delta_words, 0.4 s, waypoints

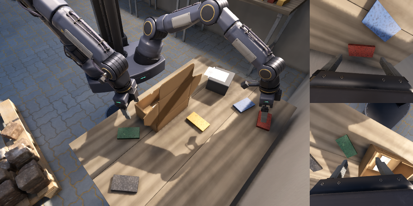R -104 579 429, 13 99 -1, 30 -3 95, 80. L 490 631 450, 30 94 -16, 48 0 88, 110. Base. Camera 706, -1 79 62, 100 1 0

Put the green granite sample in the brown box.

R left 43 down 51 near 55 tipnear 2 ccw 19 tipright 4 L near 1 B500500500
